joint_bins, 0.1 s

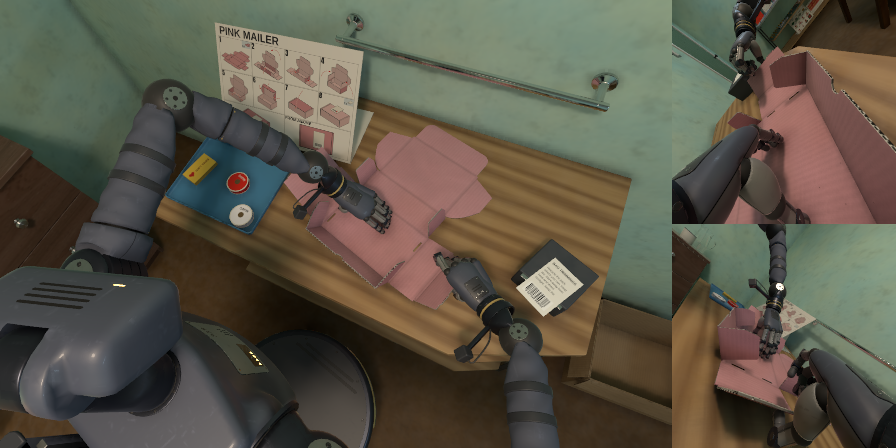R joints 36 62 -56 99 136 -36 -83, 502 -184 59, 22 49 -84, 30 79 54, 31, tips 16 15 107, 16 78 107, 6 44 74, -10 40 66, -21 39 60. L joints 102 26 -139 95 -34 11 112, 523 62 14, 16 0 -99, -11 99 -2, 96, tips 15 13 122, 21 -106 124, 4 -106 125, -13 -107 122, -28 -104 102. Torso joints 626. Base. Camera 202 -248 945, 26 35 -90, 62 -78 -12

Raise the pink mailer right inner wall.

142 126 120 136 112 132 148 79 128 128 128 128 128 128 128 128 128 128 128 128 128 128 128 128 128 128 128 128 128 128 238 128 128 128 128 128 128 128 128 128 128 128 128 128 128 128 128 128 128 128
